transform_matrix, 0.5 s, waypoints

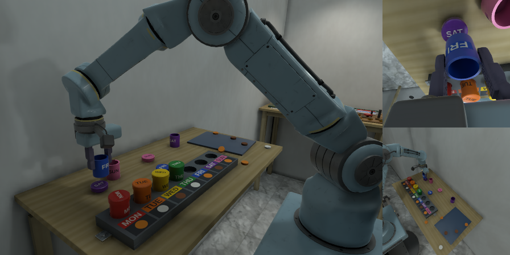R 575 275 83, 1 0 -100, 1 -100 0, 38. Base. Camera 73 586 343, 54 -79 -28, -82 -57 3
matrix: 1.000 0.009 0.009 0.575 0.009 -1.000 0.004 0.275 0.009 -0.004 -1.000 0.083; gripper: 0.038
base: 0.000 0.000 0.000

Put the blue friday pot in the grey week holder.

matrix: 1.000 0.009 0.006 0.462 0.009 -1.000 -0.001 0.112 0.006 0.001 -1.000 0.114; gripper: 0.034
